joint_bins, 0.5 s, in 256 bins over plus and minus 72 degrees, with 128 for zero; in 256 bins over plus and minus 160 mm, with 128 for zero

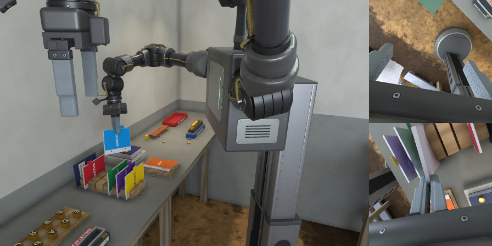R joints 97 50 -105 100 -69 17 92, 507 -306 248, -6 30 -95, 76 -61 -24, 4. L joints -14 144 25 99 -81 51 122, 427 443 574, 0 0 -100, 0 -100 0, 110. Torso joints 900. Base. Camera 307 857 668, -8 -95 -31, -100 8 2

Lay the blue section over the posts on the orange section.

115 158 134 137 144 142 135 0 128 128 128 128 128 128 128 255 128 128 128 128
